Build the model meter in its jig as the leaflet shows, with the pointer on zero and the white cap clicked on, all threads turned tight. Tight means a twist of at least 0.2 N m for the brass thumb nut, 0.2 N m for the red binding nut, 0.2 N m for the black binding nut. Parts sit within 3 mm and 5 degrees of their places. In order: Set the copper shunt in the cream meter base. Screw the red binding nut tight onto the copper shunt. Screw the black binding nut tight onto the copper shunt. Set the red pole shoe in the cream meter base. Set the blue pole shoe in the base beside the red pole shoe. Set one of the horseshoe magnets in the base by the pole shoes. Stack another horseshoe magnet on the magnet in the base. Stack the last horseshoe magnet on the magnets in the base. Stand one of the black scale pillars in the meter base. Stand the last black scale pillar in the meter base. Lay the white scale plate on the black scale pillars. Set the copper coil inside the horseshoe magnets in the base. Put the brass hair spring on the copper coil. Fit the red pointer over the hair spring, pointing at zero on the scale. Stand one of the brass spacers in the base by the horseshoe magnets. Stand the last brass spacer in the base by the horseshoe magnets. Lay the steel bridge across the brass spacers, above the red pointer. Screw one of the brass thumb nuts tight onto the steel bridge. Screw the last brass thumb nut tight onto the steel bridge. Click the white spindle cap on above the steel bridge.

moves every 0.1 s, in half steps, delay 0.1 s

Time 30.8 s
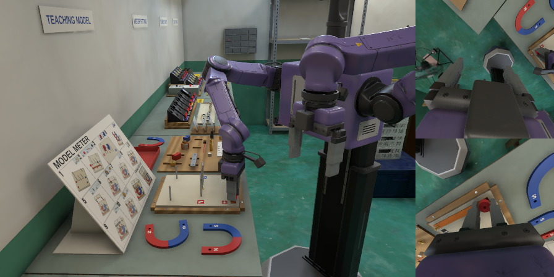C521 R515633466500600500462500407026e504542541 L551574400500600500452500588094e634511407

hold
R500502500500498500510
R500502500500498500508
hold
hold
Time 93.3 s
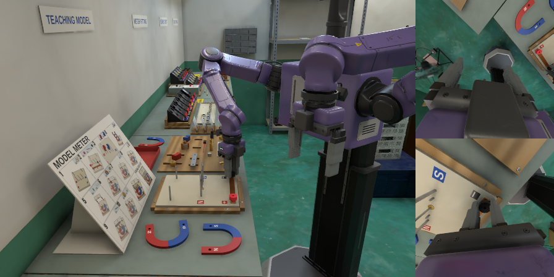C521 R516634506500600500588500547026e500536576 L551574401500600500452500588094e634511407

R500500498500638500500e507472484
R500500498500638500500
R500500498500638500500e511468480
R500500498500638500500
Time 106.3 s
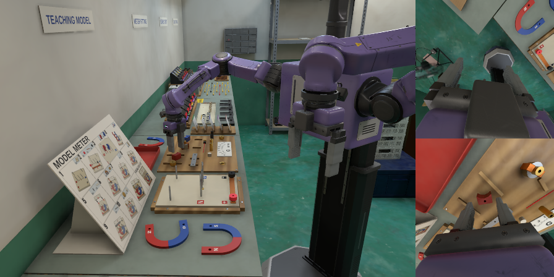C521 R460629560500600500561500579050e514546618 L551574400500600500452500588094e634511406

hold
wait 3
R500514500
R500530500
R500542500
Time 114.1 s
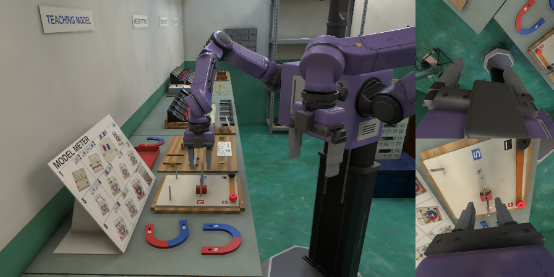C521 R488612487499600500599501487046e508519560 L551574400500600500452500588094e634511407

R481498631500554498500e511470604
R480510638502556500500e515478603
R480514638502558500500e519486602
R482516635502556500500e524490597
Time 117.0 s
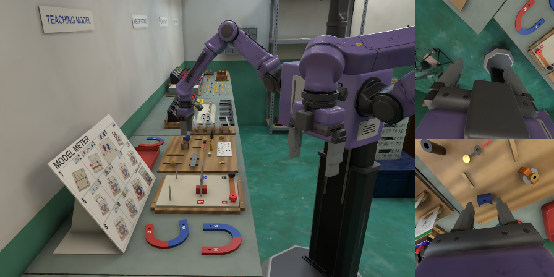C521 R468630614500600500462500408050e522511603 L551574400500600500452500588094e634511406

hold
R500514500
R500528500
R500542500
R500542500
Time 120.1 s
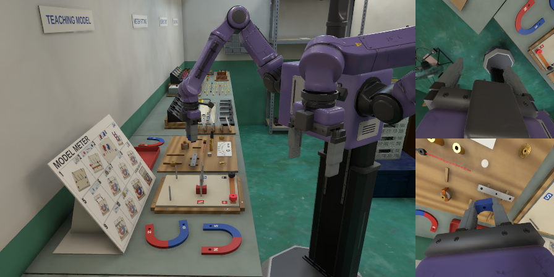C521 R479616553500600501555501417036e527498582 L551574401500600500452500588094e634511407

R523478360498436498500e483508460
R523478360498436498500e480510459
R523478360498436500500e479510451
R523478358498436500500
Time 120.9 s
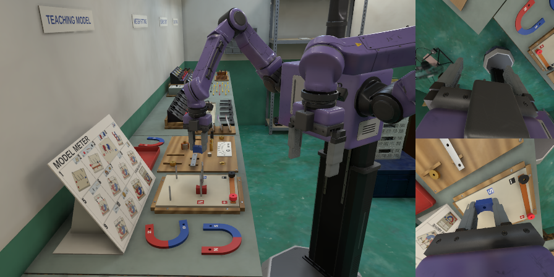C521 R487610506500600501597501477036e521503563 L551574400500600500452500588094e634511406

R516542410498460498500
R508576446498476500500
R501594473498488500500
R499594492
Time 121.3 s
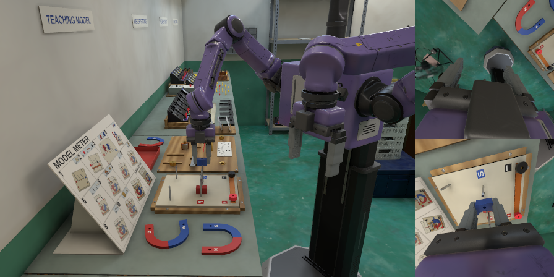C521 R489619494500600501600500496036e516510552 L551574400500600500452500588094e634511406

R498578500
R498550502
hold
hold
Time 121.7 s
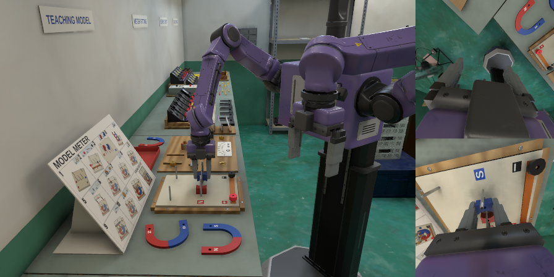C521 R489630494500600500600500496036e514515548 L551574400500600500452500588094e634511406

hold
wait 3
R500504500
R500510500
R500514500e494512499
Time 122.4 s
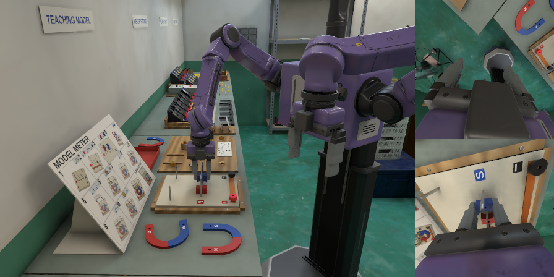C521 R489630494500600500600500496036e513516548 L551574400500600500452500588094e634511406

R500514500
R500510500
hold
hold
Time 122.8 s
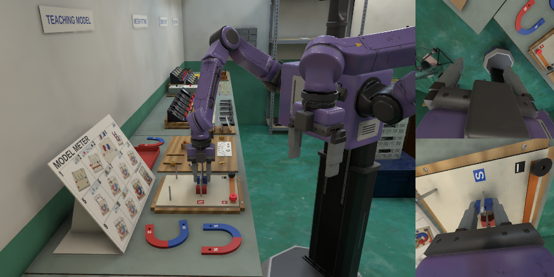C521 R489633494500600500600500496036e513517548 L551574400500600500452500588094e634511407

hold
R500504500
R500508500
R500512500
R500510500
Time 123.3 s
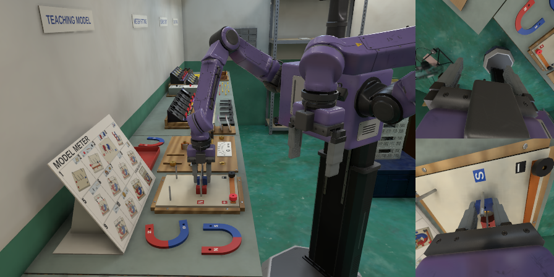C521 R489634494500600500600500496036e512518547 L551574400500600500452500588094e634511407

R500506500
R500502500
hold
hold
R500502500500500500510
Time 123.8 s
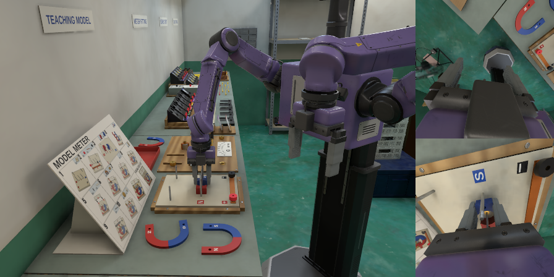C521 R489635494500600500600500496036e512518547 L551574400500600500452500588094e634511407

hold
hold
hold
hold
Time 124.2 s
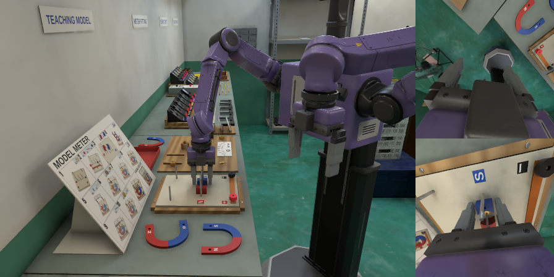C521 R489635494500600500600500496046e512519547 L551574400500600500452500588094e634511407

hold
R502478500
R502454500
R500418500
R499396506
R490388522500506500500
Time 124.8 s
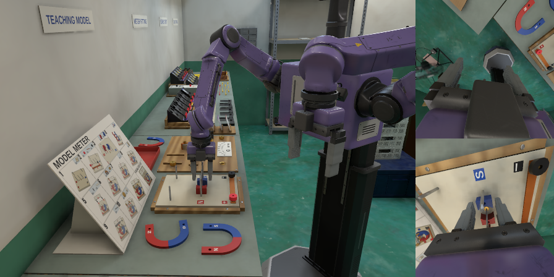C521 R489627494500600500600500496046e515512551 L551574400500600500452500588094e634511407

R478402547500512500500
R461440578500520498500e508470578
R448480603500524498496e496488580
R440510619502528498500e489500575
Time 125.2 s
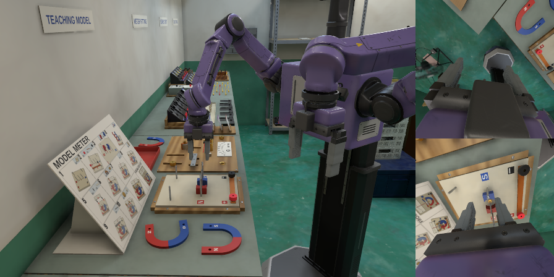C521 R485612502500600499599500488044e517506563 L551574400500600500452500588094e634511407

R439520623502530500500e490504569
R441522622502530500500e492508567
R441522622500530502500
R439524623500530500500
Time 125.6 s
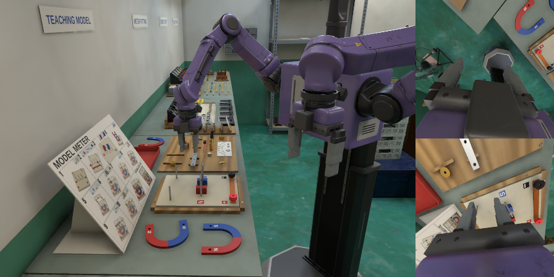C521 R475615523500600500596499471042e516507575 L551574400500600500452500588094e634511406

R439524623502530500500
R437524623502530500500
R439524623502530502500
R439522623500532502500e492528556
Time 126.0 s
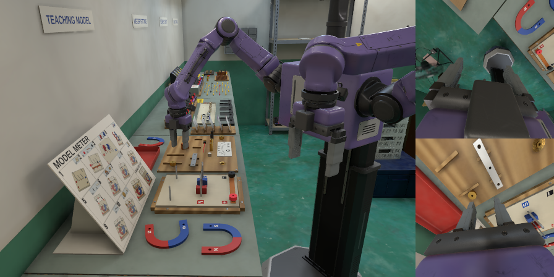C521 R464619543501600500589499455042e515510585 L551574401500600500452500588094e634511406

R441522622500530502500e492532556
R439522623500530500500e489538553
R439524623502530500500e490540545
R439524623502530500500
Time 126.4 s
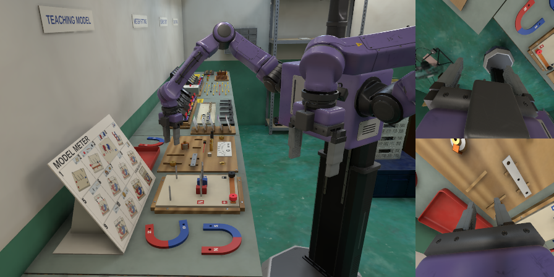C521 R454622564500600499580499440042e513517594 L551574401500600500452500588094e634511406

R439524623502530500500
R439524623500530502500
R441524622500530502500
R441524621500530502500
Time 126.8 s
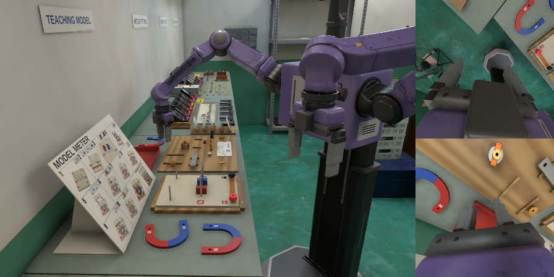C521 R443627585501600500568499427042e510525600 L551574400500600500452500588094e634511407

R443522614502528500500
R456526591502522500500
R469528563502516502500
R484522533
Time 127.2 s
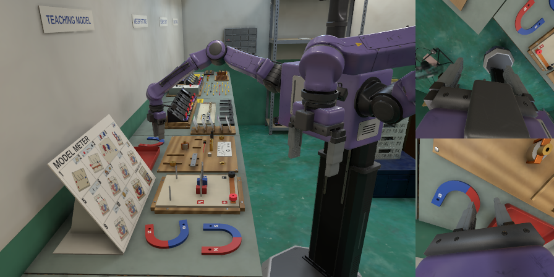C521 R435631603501600500556499417042e507535602 L551574401500600500452500588094e634511407

R492512514500504502500
hold
hold
hold
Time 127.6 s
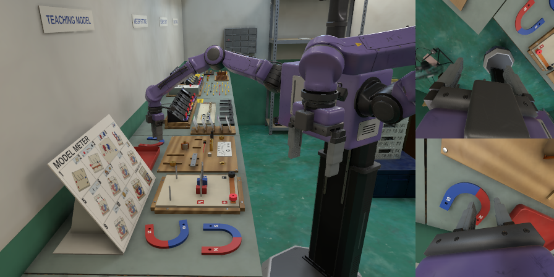C521 R433633606500600500553500415042e506537602 L551574400500600500452500588094e634511407

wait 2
R493514495
R486530490
R484544491
R488548492
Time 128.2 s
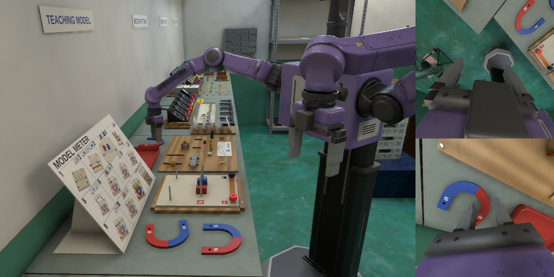C521 R431637605500600500554500416042e504541600 L551574400500600500452500588094e634511407

R493538497
R498522498
R500508500
hold
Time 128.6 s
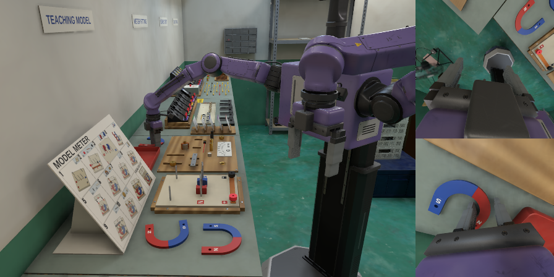C521 R431642604500600500554500416042e503545598 L551574401500600500452500588094e634511407

hold
hold
R500500500500500500460
R500500500500500500460
R500500500500500500460
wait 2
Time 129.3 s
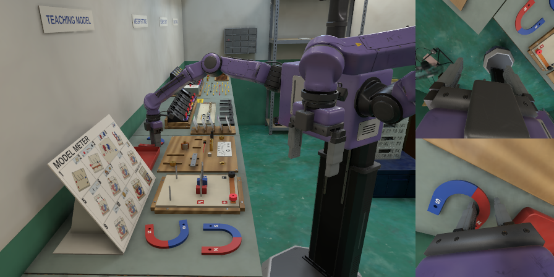C521 R431642604500600500554500416042e503545598 L551574400500600500452500588094e634511407

hold
R500500500500500500490
R500500500500500500490
R500500500500500500490
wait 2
R500478500
R502456498
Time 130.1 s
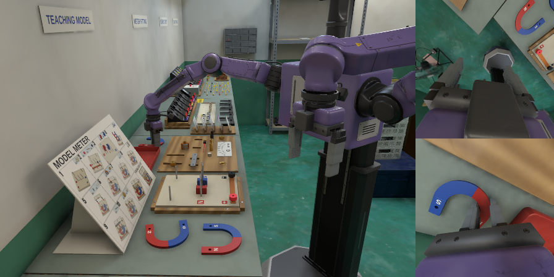C521 R431642604500600500553500416026e503544598 L551574400500600500452500588094e634511407

R509422484
R522400465500498500500e531420517
R536394439500496500500e539406511
R548402418e541404501
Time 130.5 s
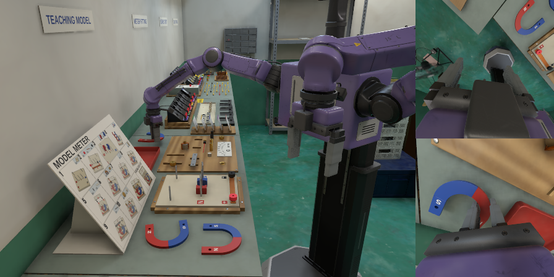C521 R432630601500600499554500416026e507533601 L551574401500600500452500588094e634511407

R557424402502494500500e538410487
R564444391502494500500
R568466384502494500500
R570478380500494500500
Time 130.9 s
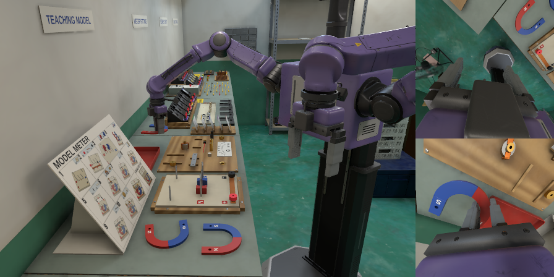C521 R442618585500600500556500417026e513518598 L551574401500600500452500588094e634511407

R571486377500494500500
R571490377500494498500e515454450
R571492377500494498500e513460447
R571492377500494498500e512464445
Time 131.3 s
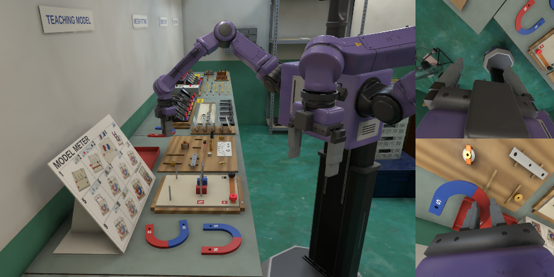C521 R453616565500600500559500419026e516510589 L551574400500600500452500588094e634511407

R571492377500494500500e513466439
R571492377500494500500e515470434
R574492379500494500500e516472430
R574492379500494500500e515476428
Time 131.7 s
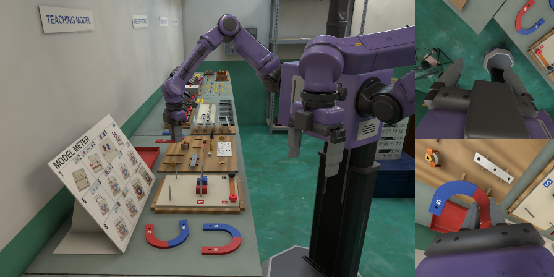C521 R465615544500600500562500421026e519505579 L551574401500600500452500588094e634511407

R571492377500494500500e517480426
R571492377500494500500e517484424
R571492377500494500500e519488423
R572492379500494500500
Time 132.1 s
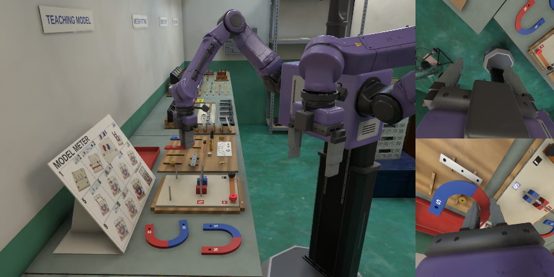C521 R477614524500600500564500423026e522502566 L551574400500600500452500588094e634511407

R572492379500494500500
R570490380500494500500
R572492379500494500500
R570492380500494500500
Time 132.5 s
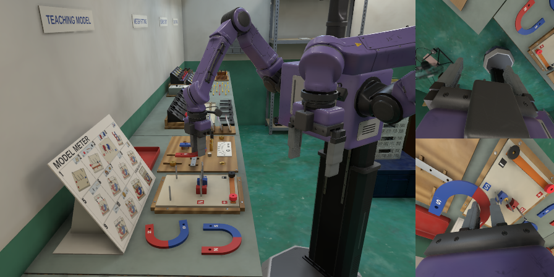C521 R489613503500600500567500425026e526501552 L551574400500600500452500588094e634511407

R570492382500494500500
R565494389500494500500
R551506413
R534518441498496500500
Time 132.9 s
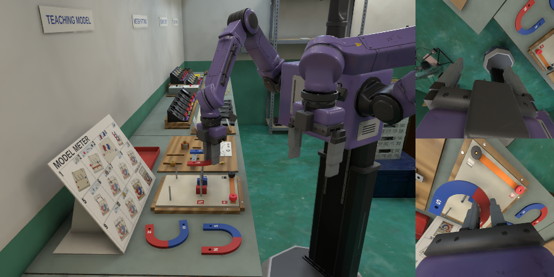C521 R501612484500600501569500428026e530503540 L551574400500600500452500588094e634511407

R517520470
hold
R502502498
hold
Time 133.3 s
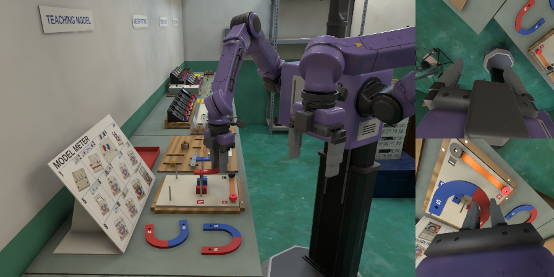C521 R504615478500600500570500429026e531505537 L551574400500600500452500588094e634511407

hold
hold
hold
hold
hold
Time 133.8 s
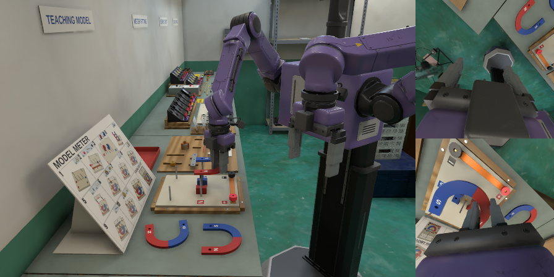C521 R504615478500600500570500429026e531505537 L551574400500600500452500588094e634511406

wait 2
R498500500502502500500
R498502500502504500500
R498504500
R498506500
R498508500500502502500
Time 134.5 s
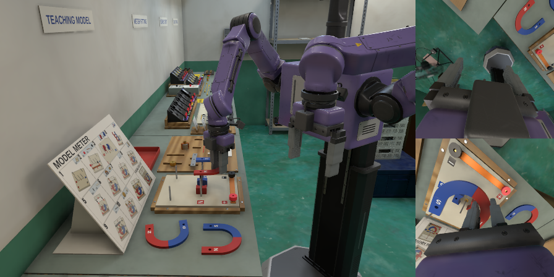C521 R504616478501600500569500428026e530506536 L551574400500600500452500588094e634511406

R500510502
R500508502
R500504502500500500500
hold
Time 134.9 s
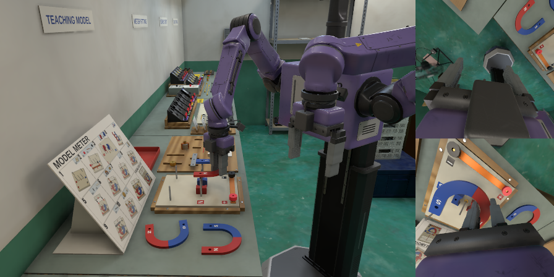C521 R504617478500600500568500427026e530507535 L551574400500600500452500588094e634511406

hold
hold
R500512500
R500528500
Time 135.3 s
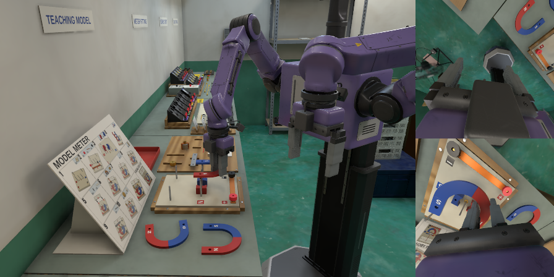C521 R503618478500600500568499427026e530507535 L551574400500600500452500588094e634511406

R500546500e485526484
R500554502
R500554502
R500546502
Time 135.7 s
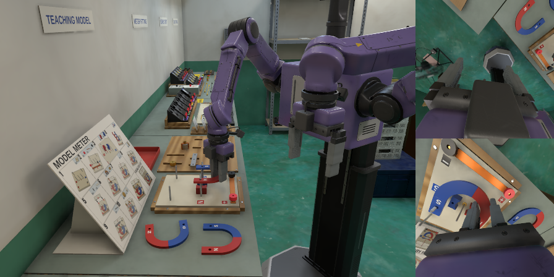C521 R503625478501600500569500427026e527512532 L551574400500600500452500588094e634511407

R502534500
R502522500
hold
hold
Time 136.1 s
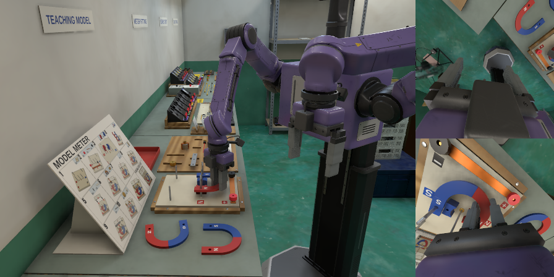C521 R504632478501600500568499427026e526514530 L551574400500600500452500588094e634511407

hold
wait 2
R500508500
R500516500
R500522502
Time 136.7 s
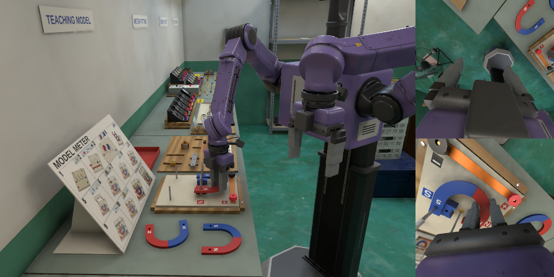C521 R504632478500600500568499427026e526515530 L551574400500600500452500588094e634511407

R500520502
R500516502
R500512500
R500508500
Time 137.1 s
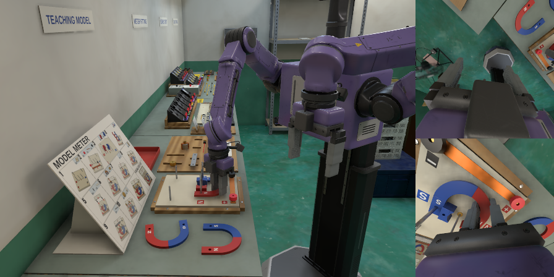C521 R504636478501600500569499427026e525517528 L551574400500600500452500588094e634511407

hold
hold
R500502502500500500510
R500502500500500500509
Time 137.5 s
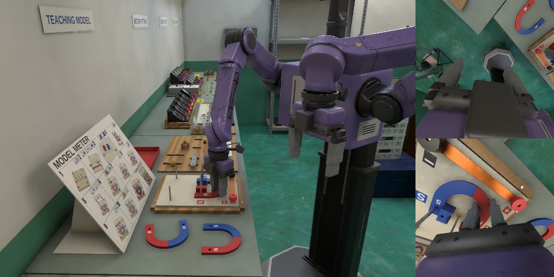C521 R503637478500600500568500427026e525518528 L551574400500600500452500588094e634511407

hold
R500500500
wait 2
R500478500 L516500487
R502456498500498500500 L535500469e537530481
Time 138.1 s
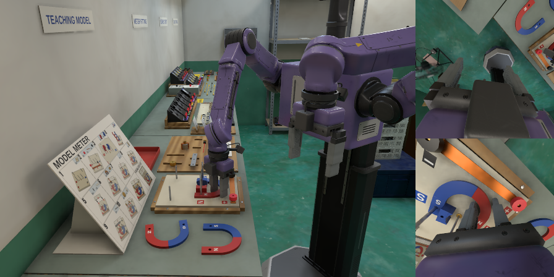C521 R503637478500600500569500427035e525517528 L551574400500600500452500588094e635511406

R503434483500484500500 L565500444e565566464
R508432464500464500500 L586500425e581602453
R509452435500434500500 L600500413e585628454
R511478417500408500507 L600502411e574636462
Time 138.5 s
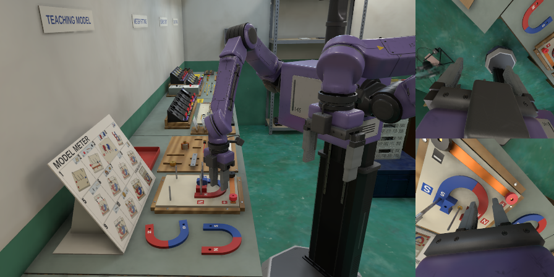C521 R504627475500600500577500436035e526514531 L562574391500600500452500588094e647526400

R511500404500392500500 L585502422e554622474
R510510401500388500500 L566502439e534590486
R510514399500386500500 L540502464
R512516396498388500500 L520500484
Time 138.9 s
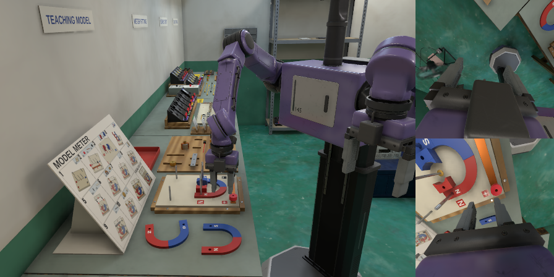C521 R506626459501600501600499492042e522525525 L575574379499600500452499588094e655543396

R512518396498388500500
R512522400498394500500
R510528421498416502500
R508530446498444502500e518574466
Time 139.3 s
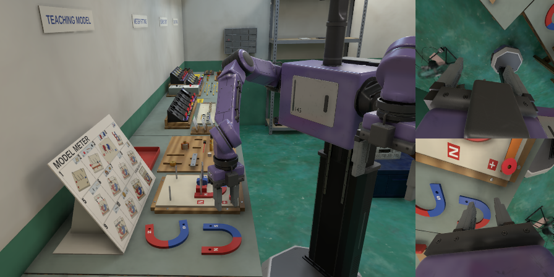C521 R508629442501600501585499553042e524542516 L577574378500600500452500588094e655544396

R503522473498470502500e507546484
hold
R500504498
hold
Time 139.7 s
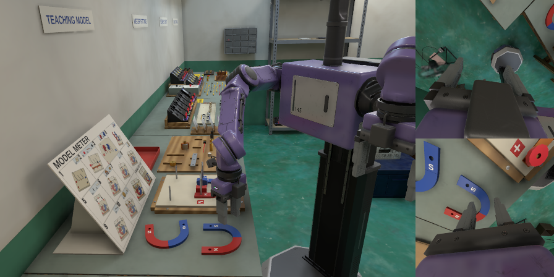C521 R509633437500600501573500568042e525548514 L577574378500600500452500588094e655544396

hold
hold
hold
hold
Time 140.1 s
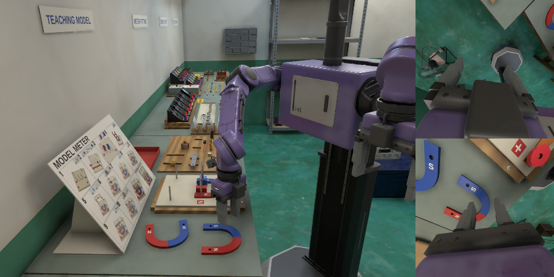C521 R509633437500600500573500568042e525548514 L577574378500600500452500588094e655544396

hold
R505514495
R510530488
R512546488e508550490
R508548490
R503538495
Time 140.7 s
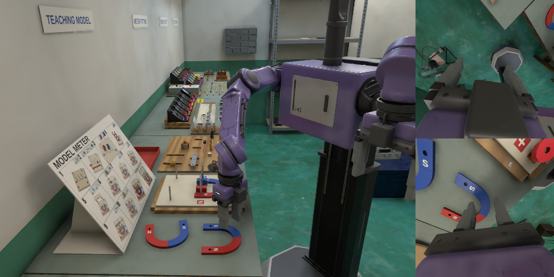C521 R510638435500600500573500568042e527555512 L577574378500600500452500588094e655544396

R502522500
hold
hold
R500500500
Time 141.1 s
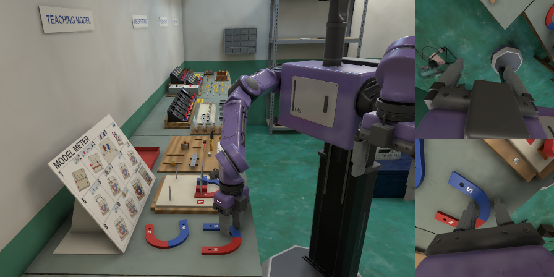C521 R511642435500600500573500568042e527557512 L577574378500600500452500588094e655544397

hold
R500500500500500498460
R500500500500500498460
R500500500500500500473
